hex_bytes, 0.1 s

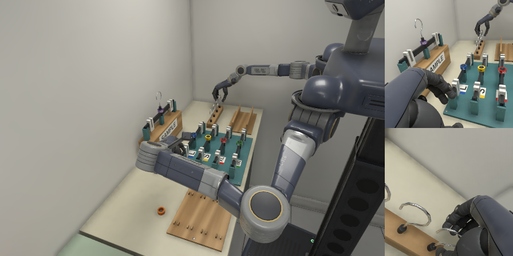R 155 608 1334, -7 100 3, -93 -8 35, 27, tips 15 26 124, 21 67 125, 4 68 125, -12 69 122, -28 71 109. L -52 505 639, 43 83 34, 29 23 -93, 38, tips 15 -20 124, 24 -73 125, 6 -73 126, -10 -40 66, -22 -39 59. Base. Camera 698, -2 52 85, 100 3 0

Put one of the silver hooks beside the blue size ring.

7FB7F388F800800800CD67FF8208008007DF8008007E08007FA7DA8007FF7E18008008008008008008009A6800800800800800800800800800800800800800800800800800800
